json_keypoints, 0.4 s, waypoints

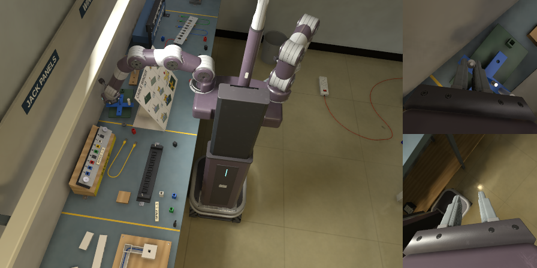R 304 -186 193, 34 37 -87, 73 -68 -1, 36. L 98 721 86, 39 32 -87, 63 -78 -1, 14. Base. Camera -1091 140 1553, 57 1 -82, 11 -99 6
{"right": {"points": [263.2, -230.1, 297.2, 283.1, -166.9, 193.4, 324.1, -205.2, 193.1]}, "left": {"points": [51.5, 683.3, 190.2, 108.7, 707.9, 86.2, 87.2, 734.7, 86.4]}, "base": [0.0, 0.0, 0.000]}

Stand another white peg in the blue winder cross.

{"right": {"points": [263.8, -230.7, 297.0, 283.6, -167.4, 193.2, 324.7, -205.7, 192.8]}, "left": {"points": [50.5, 682.4, 181.6, 103.3, 712.4, 77.6, 90.5, 728.3, 77.7]}, "base": [0.3, 0.2, -0.001]}
